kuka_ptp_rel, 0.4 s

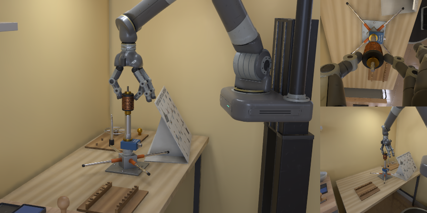R joints -40 32 -65 113 16 68 141, 530 -97 314, 0 0 -100, -94 34 0, 47, tips 0 -37 176, 30 94 176, 0 33 178, -30 95 176. Torso joints 788. Base. Camera 543 1617 656, -8 -97 -22, -100 8 2

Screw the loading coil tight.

PTP_REL {A1 8.99, A2 -6.39, A3 12.81, A4 -0.15, A5 -8.36, A6 -4.19, A7 -39.17}
GRIP(53.4)
SET_thumb({thumb_x 0.0, thumb_y -2.2, thumb_z 0.1})
SET_index({index_x 0.0, index_y 7.1, index_z -3.5})
SET_middle({middle_x 0.0, middle_y 1.2, middle_z 0.1})
SET_ring({ring_x 0.0, ring_y 5.8, ring_z -3.3})
